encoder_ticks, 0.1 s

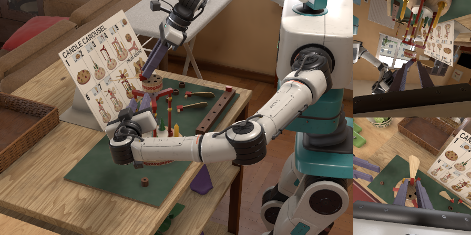R joints 112 -2 -93 80 -96 78 -112, 523 124 290, 48 15 -86, 28 -96 -1, 24. L joints 71 66 -82 70 -5 80 104, 508 260 265, 10 -99 -6, 89 11 -43, 32. Torso joints 363. Base. Camera 119 1633 1109, 17 -83 -53, -98 -20 0
3324,2025,993,2960,961,2932,778,24,2857,2795,1112,2839,1986,2960,3237,32,363,0,0,2048

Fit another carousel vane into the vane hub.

3340,2052,1003,2984,971,2949,817,24,2955,2775,1089,2898,1895,2906,3420,44,363,0,0,2048
